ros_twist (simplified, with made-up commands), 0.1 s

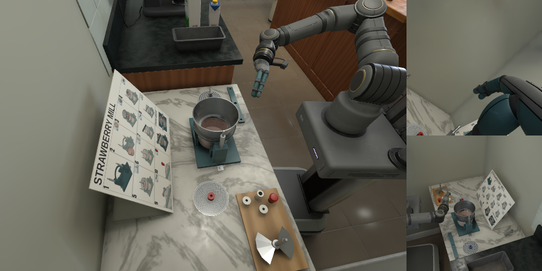R 390 -20 253, 26 62 -74, 24 71 67, 81, tips 13 -10 103, 20 89 104, 5 90 105. Base. Camera 566 455 666, -2 -60 -80, -100 0 3

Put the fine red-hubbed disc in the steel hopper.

twist: {linear: {x: 0.006, y: 0.004, z: -0.002}, angular: {x: 0.00, y: 0.00, z: 0.00}}
gripper: {position: 0.081}
thumb: {thumb_x: 0.001, thumb_y: 0.018, thumb_z: 0.006}
index: {index_x: 0.000, index_y: 0.000, index_z: 0.000}
middle: {middle_x: 0.000, middle_y: 0.000, middle_z: 0.000}
cmd_vel: {linear: {x: 0.000, y: 0.000}, angular: {z: 0.00}}
